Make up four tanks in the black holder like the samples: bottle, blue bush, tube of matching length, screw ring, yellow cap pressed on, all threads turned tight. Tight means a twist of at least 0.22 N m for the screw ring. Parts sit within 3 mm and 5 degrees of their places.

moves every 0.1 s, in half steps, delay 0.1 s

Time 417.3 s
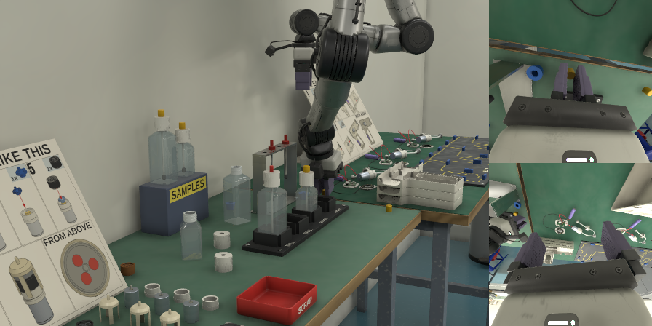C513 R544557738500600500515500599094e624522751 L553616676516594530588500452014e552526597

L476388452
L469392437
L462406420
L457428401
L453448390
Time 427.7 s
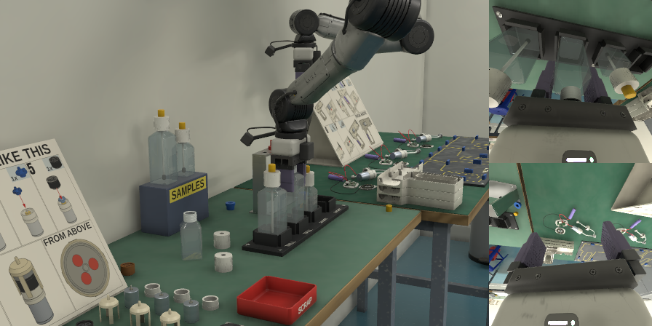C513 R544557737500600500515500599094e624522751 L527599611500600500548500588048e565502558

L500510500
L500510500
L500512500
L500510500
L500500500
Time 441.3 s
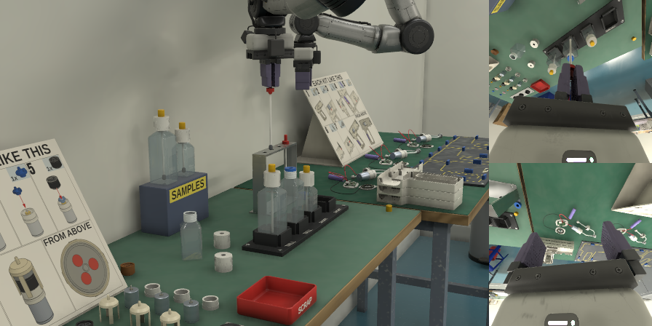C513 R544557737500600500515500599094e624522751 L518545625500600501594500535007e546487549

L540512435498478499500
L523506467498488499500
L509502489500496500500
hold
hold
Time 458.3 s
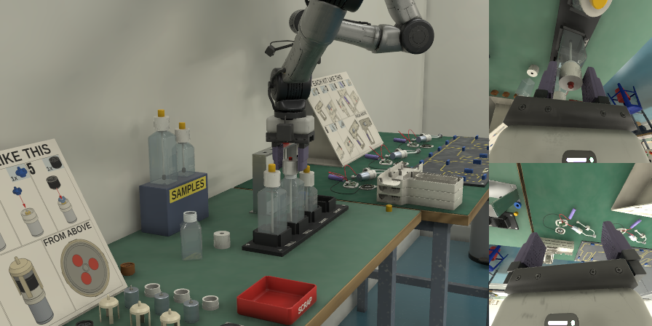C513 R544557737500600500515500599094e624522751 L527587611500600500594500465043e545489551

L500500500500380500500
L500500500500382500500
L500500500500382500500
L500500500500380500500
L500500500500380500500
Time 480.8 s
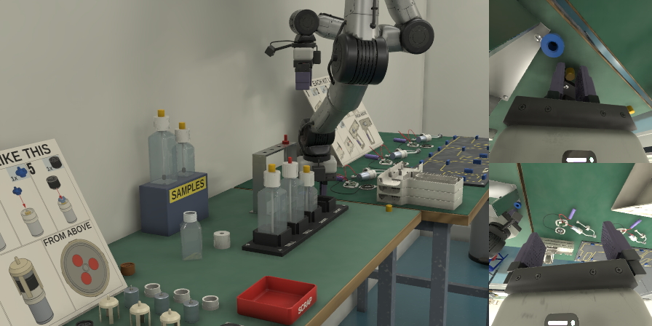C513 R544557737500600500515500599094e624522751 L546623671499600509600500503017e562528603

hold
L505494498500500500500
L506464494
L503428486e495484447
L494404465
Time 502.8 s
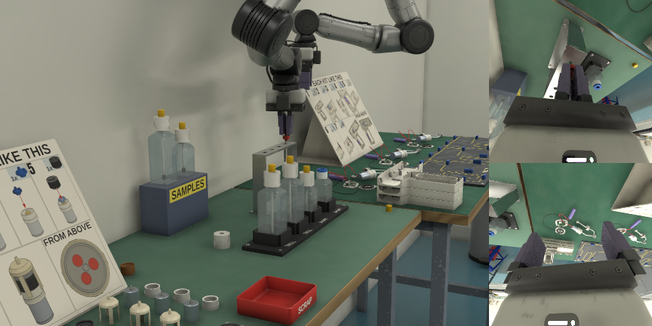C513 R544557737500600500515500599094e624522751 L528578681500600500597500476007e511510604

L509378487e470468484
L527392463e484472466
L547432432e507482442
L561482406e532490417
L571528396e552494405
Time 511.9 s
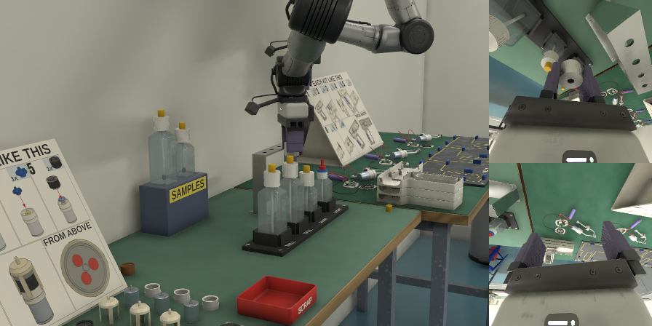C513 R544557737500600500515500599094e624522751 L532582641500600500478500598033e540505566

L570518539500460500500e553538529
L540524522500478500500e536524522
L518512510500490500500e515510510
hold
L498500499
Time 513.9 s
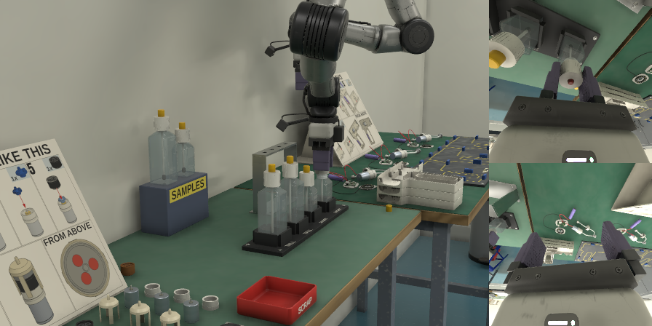C513 R544557737500600500515500599094e624522751 L549597650500600500534500594033e537513578

L501504503501538498500
L501504503501538498500
L501504503500554500500
L501504503500584500500e449488522
L501504503501604498500
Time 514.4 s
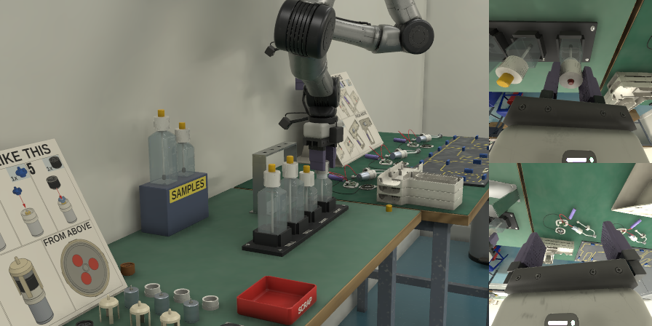C513 R544557737500600500515500599094e624522751 L548597650500600499568501574033e531512581

L503504504501612498500e431482537
L504506502501612498500
L504506502501612498500e453486536
L504506502501614498500e479494518
L504506502501614498500e492500510
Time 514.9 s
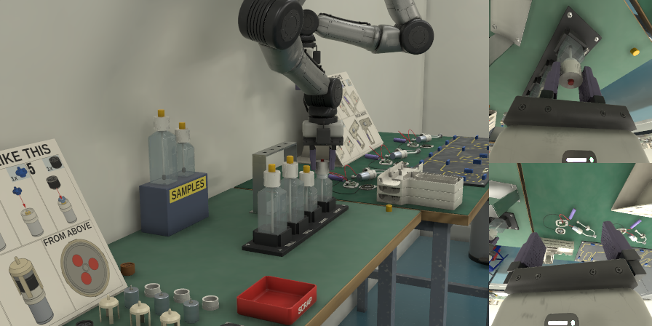C513 R544557737500600500515500599094e624522751 L548597650499600500599501483033e515507590

L504506502501612498500e501502503
L505506503500612500500e504502502
L505506503500614500500e500502504
L505506503501614498500e502502501
L504506502501612498500e502502501
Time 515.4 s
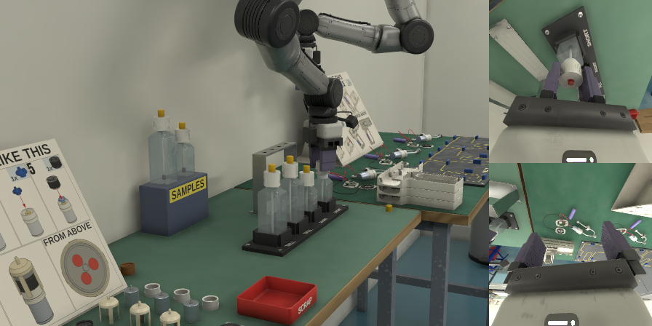C513 R544557737500600500515500599094e624522751 L548597650499600500536500407033e514507591

L504506500501612498500e501502503
L504506500501614498500e501502503
L504506500501614498500e505504498
L504506500500612500500e504504500
L504504500500612500500e500502504
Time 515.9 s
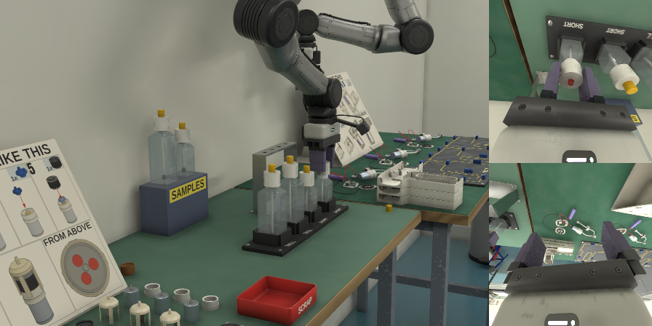C513 R544557737500600500515500599094e624522751 L548597650500600500438500421033e514507591

L504504500501588498500e501500503
L504504500501546498500
hold
hold
L502500501500500500500
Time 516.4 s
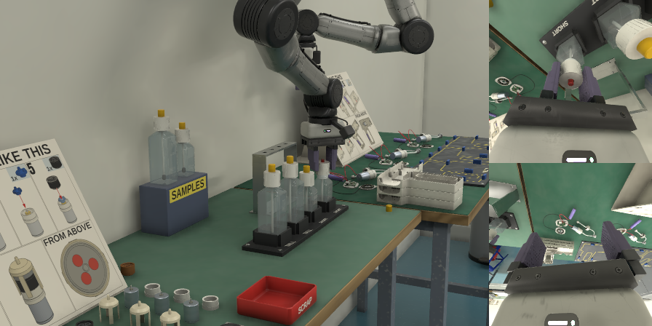C513 R544557737500600500515500599094e624522751 L548597650499600500404499471033e514507591

hold
hold
hold
L503502499501496498510
L503504499501486498500
L504504500501448498500
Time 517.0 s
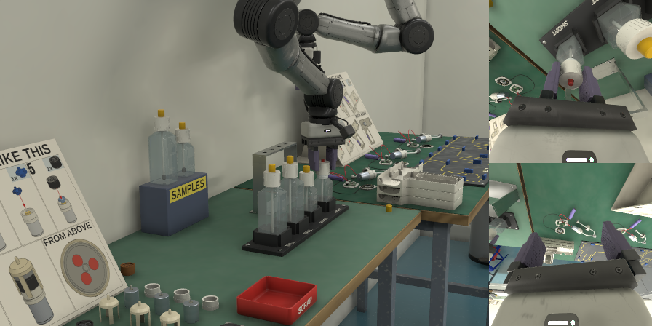C513 R544557737500600500515500599094e624522751 L548597650499600500404499471033e514507591

L504504500501406498500
L501502498500384500500
L498500499500380500500
L498500499500382500500
L500500500500382500500
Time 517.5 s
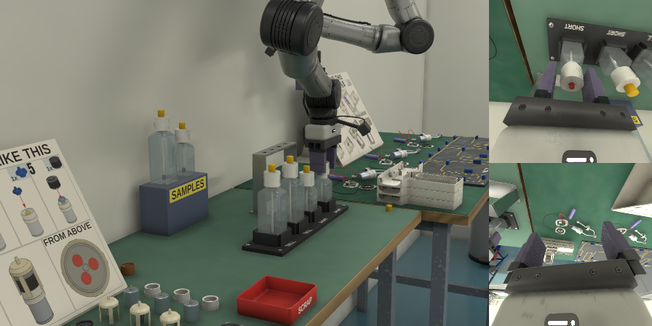C513 R544557737500600500515500599094e624522751 L549598651500600500457500410043e528511583

L500500500499382502500
L500500500499382502500
L500500500500382500500
L500500500502382501500
L500500500499382502500
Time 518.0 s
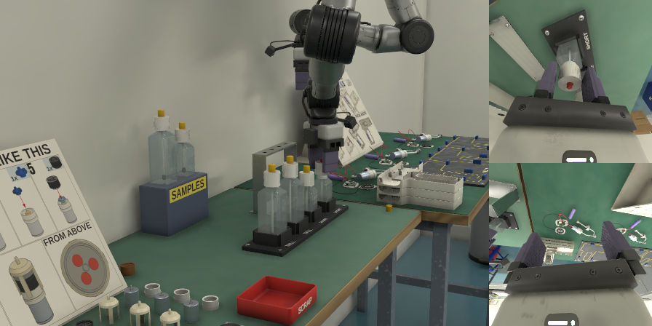C513 R544557737500600500515500599094e624522751 L549597650501600500561500420043e546515577

L502500501500382500500
L499502502500382500500
L500502500500380500500
L502500501499380502500
L502500501499382502500
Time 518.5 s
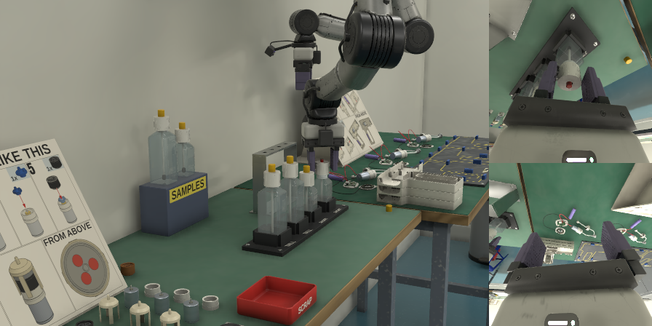C513 R544557737500600500515500599094e624522751 L548598650501600500600499507043e567518578

L500500500500382500500e576506528
L500500500500382500500
L500500500499382502500
L502500501500382500500
L500500500500382500500
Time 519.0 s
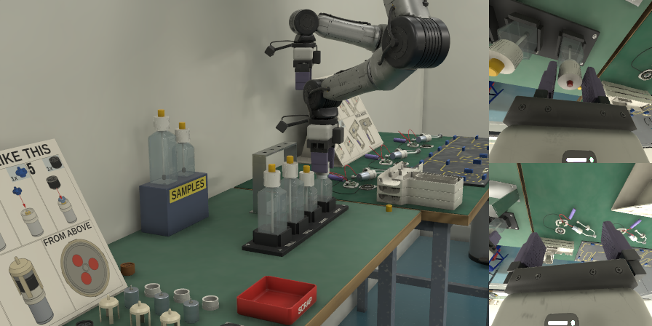C513 R544557737500600500515500599094e624522751 L549598650500600500528500596043e588520586

L500500500499390502500e573498566
L502500501499430502500
hold
L497500501500498500500
hold
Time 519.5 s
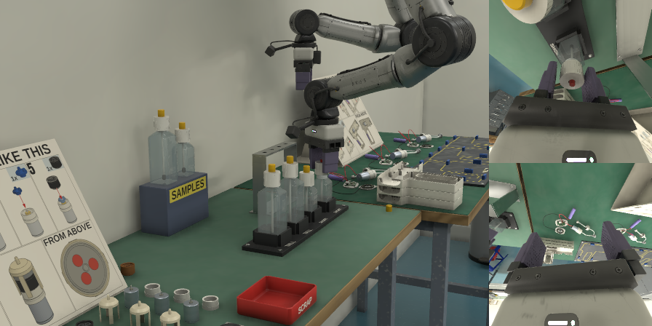C513 R544557737500600500515500599094e624522751 L549598650500600500454500589043e604519599

L500500500500500500479
L500500500500496500500
L500500500500494500500
L500500500500500500500
L500500500500514500500
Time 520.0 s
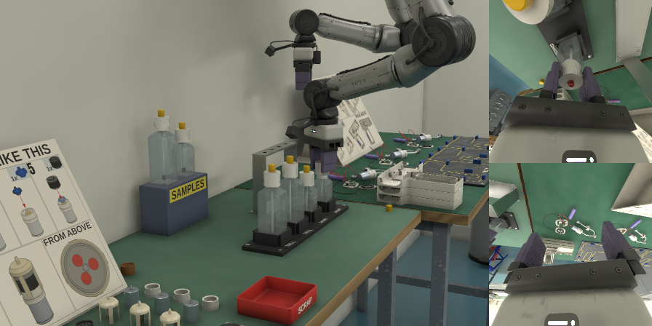C513 R544557737500600500515500599094e624522751 L549598650500600500452500588034e604519599

L500500500500554500500
L499500502500594500500
L499500502500616500500
L499500502501620498500
L499500502503620499500
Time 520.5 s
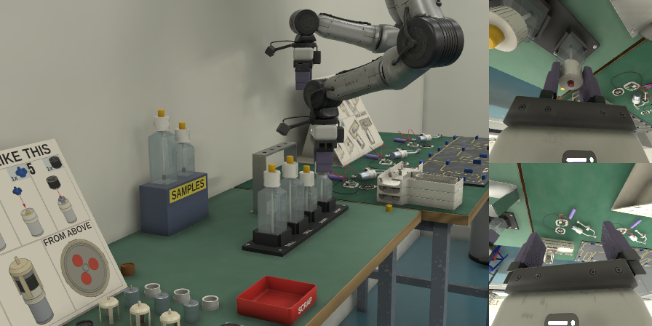C513 R544557737500600500515500599094e624522751 L549598650500600499499501600033e592520589

L501500503503618499500e409494454
L501500503503618499500
L500500504501620498500
L503500504501620498500
L503502504501620498500
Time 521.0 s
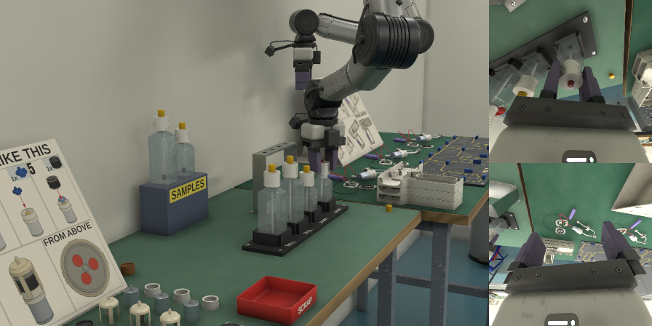C513 R544557737500600500515500599094e624522751 L548598650499600499594501535033e569518579

L502502501502620496500
L502502501502618496500
L502502501501618498500
L502502501500620500500
L502502501500620500500
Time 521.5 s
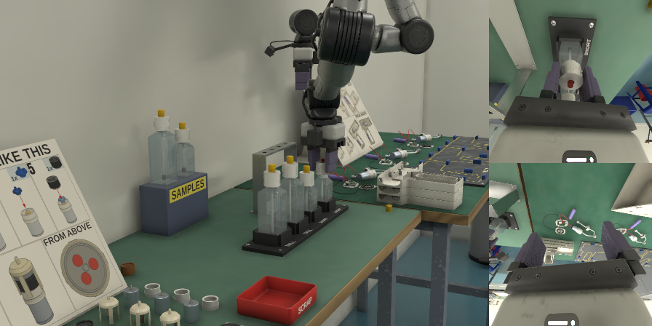C513 R544557737500600500515500599094e624522751 L548598650500600500573500432033e549516577

L502502501501620498500
L502502501501618498500
L501502503500618500500
L501502503500620500500e424482534
L501502503501620498500
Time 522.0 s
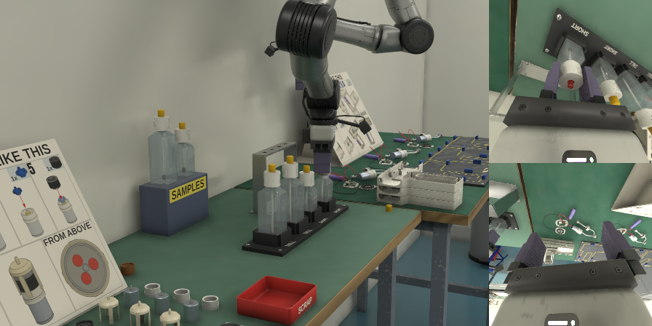C513 R544557737500600500515500599094e624522751 L548598650500600500471500404033e531512581

L501502503501620498500
L503502504501610498500
L504500502501570498500
hold
L504500502
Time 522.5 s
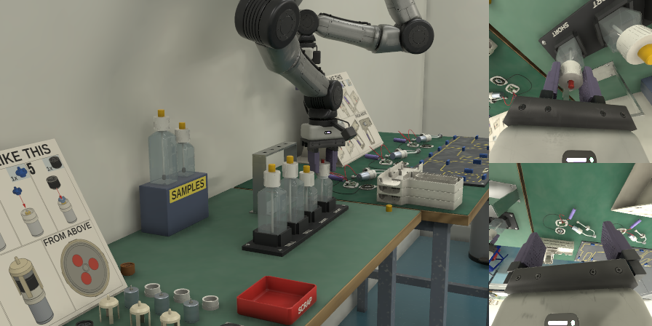C513 R544557737500600500515500599094e624522751 L548598650499600499406499466033e514507592

L504500502501500498500
hold
L503500504501498498510
L503500504501496498500
L503500504501486498500
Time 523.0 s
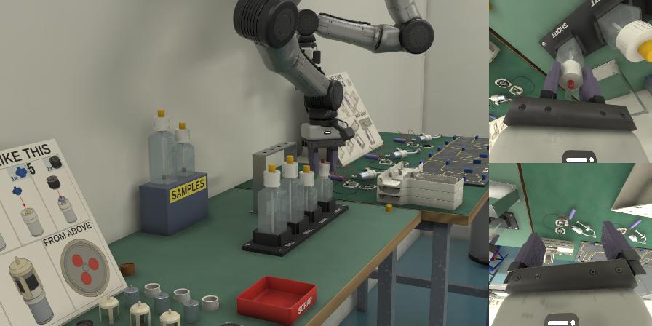C513 R544557737500600500515500599094e624522751 L548598650499600499404499471033e514507592

L501500503501446498500
L500500500501404498500
L501502498500384500500
L501500498500380500500
L500500500501382503500
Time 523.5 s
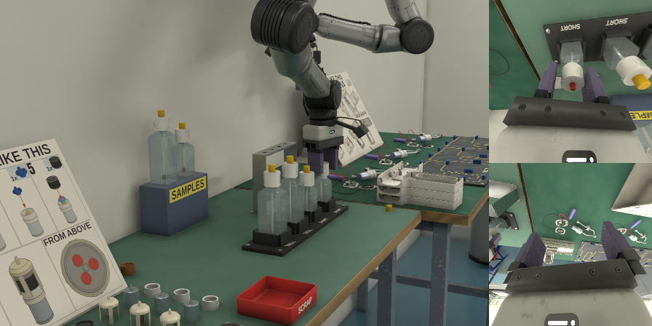C513 R544557737500600500515500599094e624522751 L549598650501600500437500422043e524510585

L500500500501382503500
L500500500500382500500
L498500499500382500500
L500500500500382500500
L502500501500382500500
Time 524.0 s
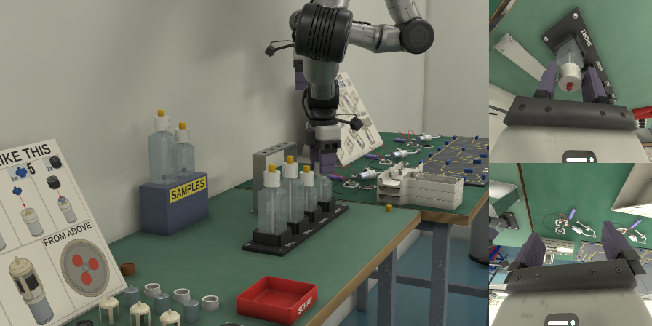C513 R544557737500600500515500599094e624522751 L549598650500600500542500409043e542514578

L499500502499382502500
L500500500499382502500
L500502500500380500500
L502500501500380500500
L499500502499382502500
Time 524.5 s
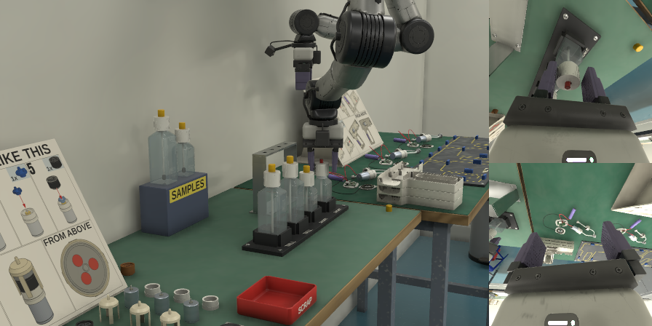C513 R544557737500600500515500599094e624522751 L549598650500600500600500496043e562518577

L500500500499382502500
L500500500500382500500e577506526
L502500501500382500500
L499500502499382502500
L502500501499382502500
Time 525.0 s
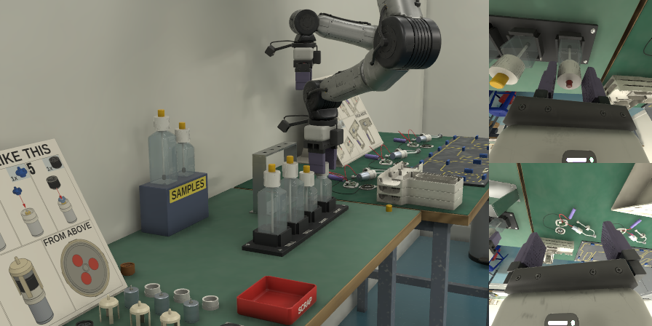C513 R544557737500600500515500599094e624522751 L549598650501600500557500582043e584520584

L500500500500382500500
L500500500500390500500e573498563
L500500500499432502500
L500500500499476502500
hold
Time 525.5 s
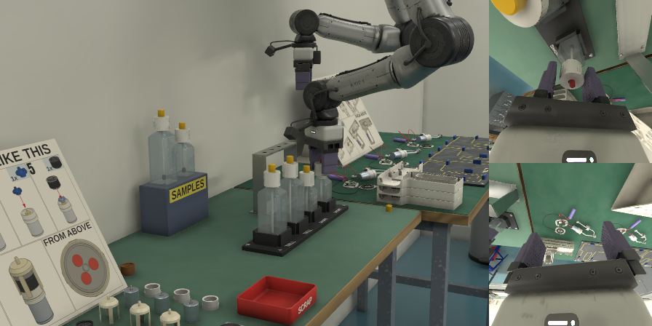C513 R544557737500600500515500599094e624522751 L549598650500600500456500590043e603520598

hold
L502500501500496500479
L500500500500494500500
L499500502500500500500
L499500502500514500500
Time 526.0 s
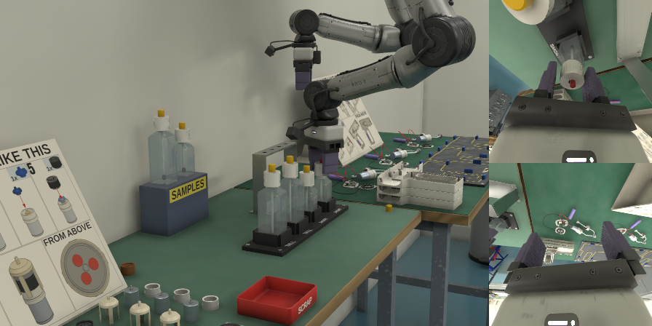C513 R544557737500600500515500599094e624522751 L549598650500600500452500588043e604520599

L500500500500554500500
L500500500500596500500
L500500500500616500500
L499500502501618498500
L499500502501620498500e406496446
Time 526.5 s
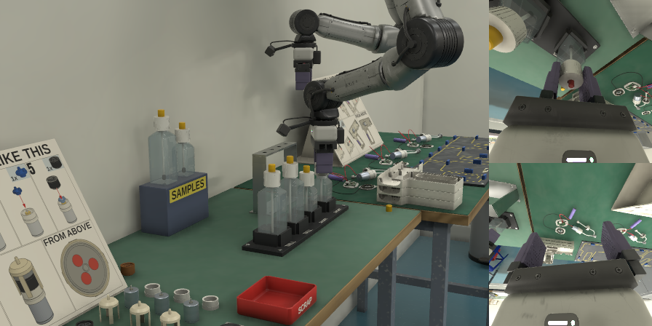C513 R544557737500600500515500599094e624522751 L549598650500600499499501600033e592520589

L501500503503620499500
L501500503503620499500
L502500505503618499500
L502500505501618498500
L502502505502620496500
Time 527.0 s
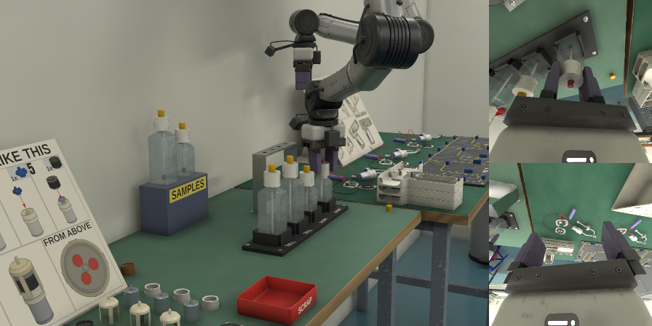C513 R544557737500600500515500599094e624522751 L549598650499600499589501545033e569519579

L502502505502620496500
L504502505502620496500
L504502505502620496500
L505502503502620496500
L505502503501618498500
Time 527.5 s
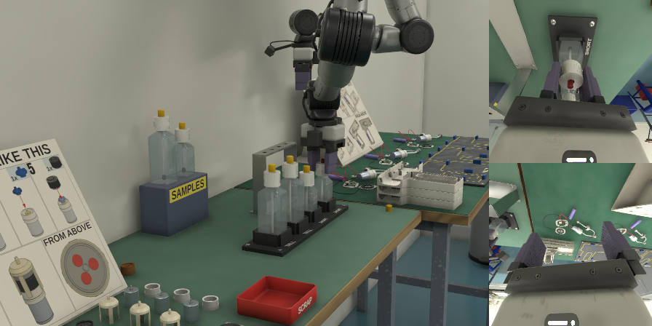C513 R544557737500600500515500599094e624522751 L548598650499600499573500431033e549516577

L505502503501620498500
L505502503501620498500e424484522
L504502502499620497500
L504502502499620497500
L504502502499618497500
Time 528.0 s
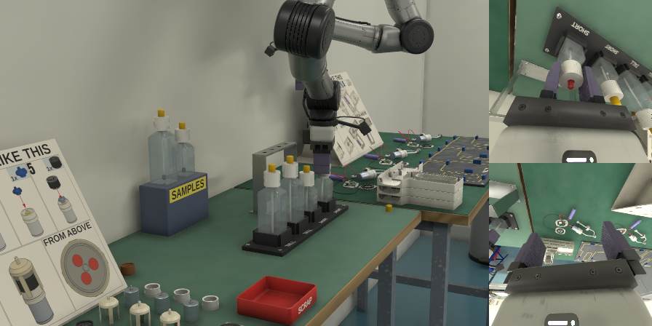C513 R544557737500600500515500599094e624522751 L548598650499600500471500404033e530512582

L504502500499618497500
L504502500499612497500
L504502500501570498500
L503502499501526498500
hold
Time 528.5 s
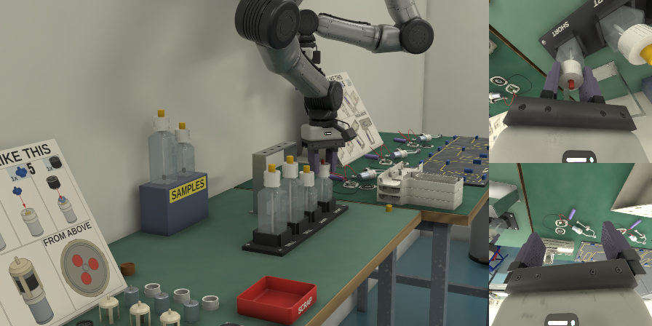C513 R544557737500600500515500599094e624522751 L548599650499600500405499469033e514507592

hold
L500500500500500500500
hold
hold
hold
L502500501499494497510
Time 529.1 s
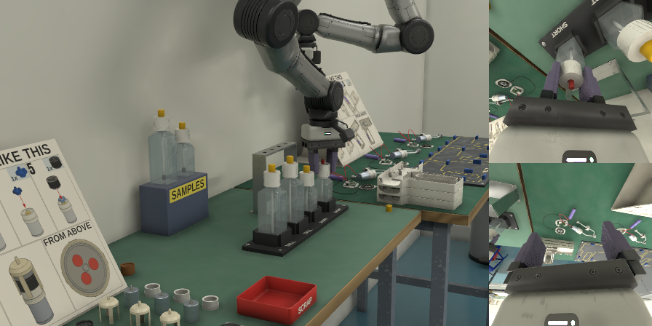C513 R544557737500600500515500599094e624522751 L548599650499600500404499472033e514507592

L504502502499484497500
L504502502501446498500
L504500500501404498500
L503500499501384498500
L498500499500380500500
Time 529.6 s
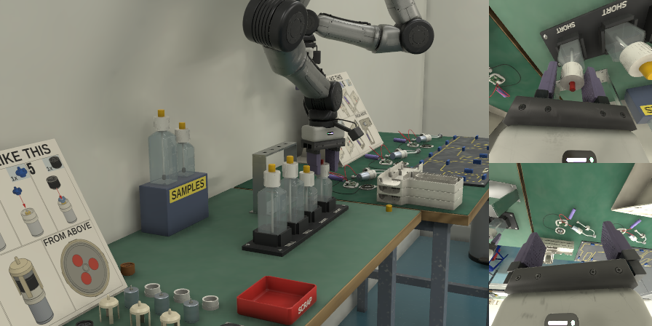C513 R544557737500600500515500599094e624522751 L549599650500600500422500438043e520509587

L498500499499380502500
L500500500499382502500
L502500501500382500500
L500500500502382501500
L500500500499382502500
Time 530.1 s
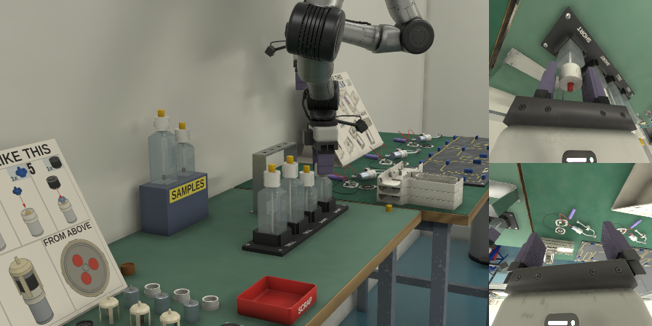C513 R544557737500600500515500599094e624522751 L549599650500600500510500400043e539514579

L500500500499382502500
L499502502500382500500
L500502500500382500500
L500500500499382502500
L502500501499382502500
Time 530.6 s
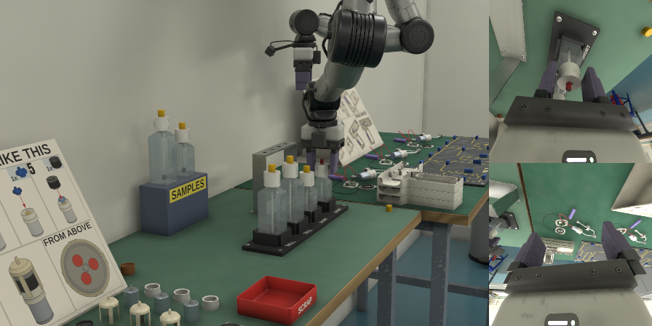C513 R544557737500600500515500599094e624522751 L548599650501600500597499475043e558517577

L502500501502380501500
L500500500500380500500e575508521
L500500500500382500500
L499500502499382502500
L502500501499382502500
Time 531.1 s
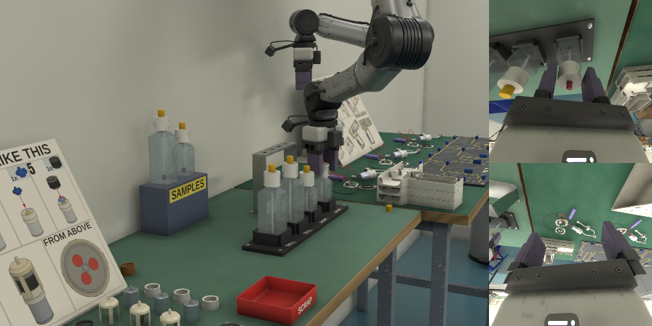C513 R544557737500600500515500599094e624522751 L548599650500600500566500575043e579520582

L502500501500382500500
L499500502500382500500e581500561
L499500502499390502500
L500500500499432502500
L502500501500476500500
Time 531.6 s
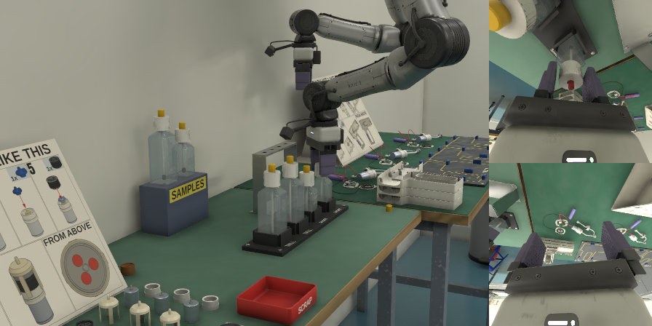C513 R544557737500600500515500599094e624522751 L549599650500600500464500593043e601520597

hold
L498500499500500500500
L500500500500500500479
L500500500500502500500
L500500500500504500500
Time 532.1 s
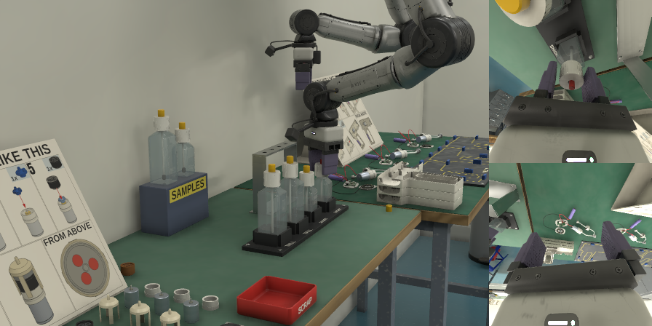C513 R544557737500600500515500599094e624522751 L549599650500600500454500589043e603520599

L500500500500506500500
L500500500500512500500
L499500502500544500500
L499500502500580500500
L497500501500602500500
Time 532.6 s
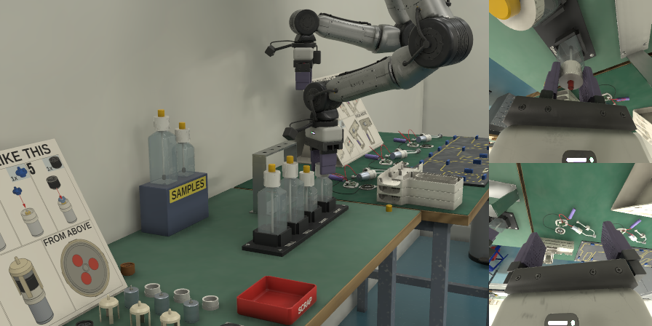C513 R544557737500600500515500599094e624522751 L549599650500600500462500593033e600520596

L499500502502608501500e417498438
L499500502502610501500
L499500502503610499500
L500500504503610499500
L502500505503610499500
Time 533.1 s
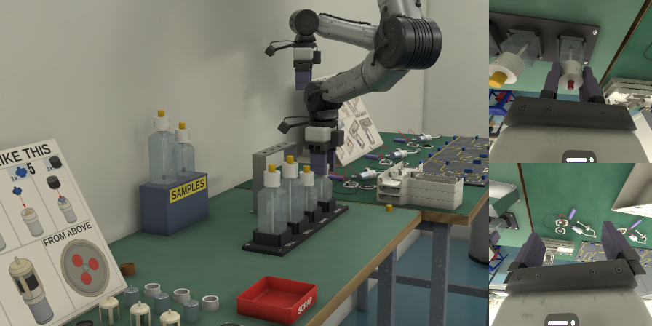C513 R544557737500600500515500599094e624522751 L549599650500600499562501578033e580520582

L503500504501610498500
L503500504501610498500
L503500504501610498500
L504500502501610498500
L502502501502610496500
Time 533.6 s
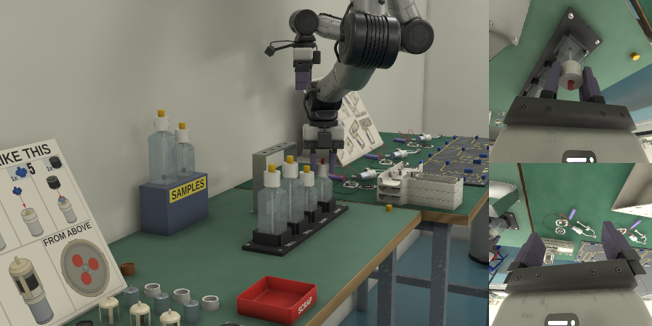C513 R544557737500600500515500599094e624522751 L548599650499600499599501487033e560518578

L502502501499610497500
L502502501499612497500
L503502499500610500500
L501502498501610498500e431484512
L500502500500610500500
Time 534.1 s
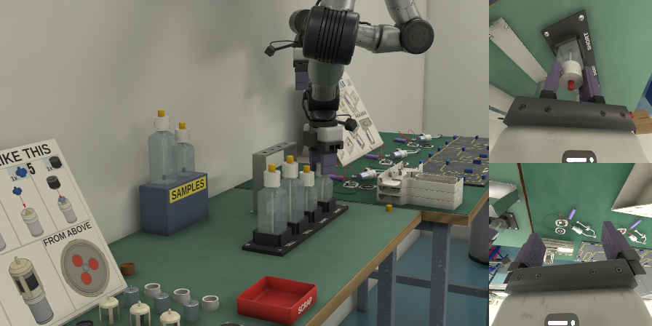C513 R544557737500600500515500599094e624522751 L549599650500600500540500409033e543515578

L500502500500610500500
L502502501500606500500
L501502503500586500500
L501502503501564498500
L501502503501554498500
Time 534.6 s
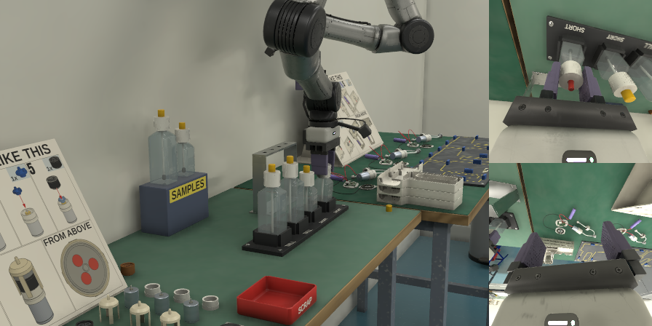C513 R544557737500600500515500599094e624522751 L549599650500600499449499414033e526511584

L501500503503552499500
L501500503503550499500
L503500504501550498500
L503502504501552498500
L503502504503552499500
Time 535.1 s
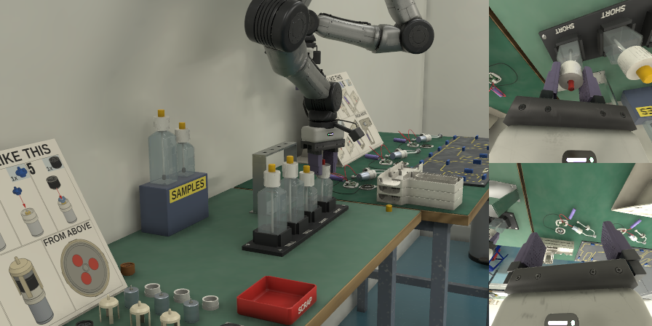C513 R544557737500600500515500599094e624522751 L548599650500600499415499448033e518508589

L502500501500500500500
hold
hold
hold
L500500500
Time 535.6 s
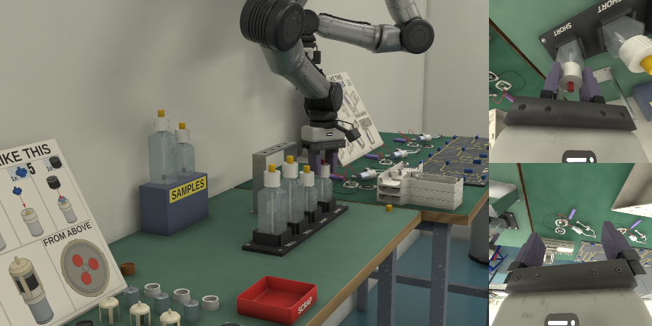C513 R544557737500600500515500599094e624522751 L548599650499600499410499456033e517508590

L500500500500500500511
hold
hold
hold
hold
L500476500
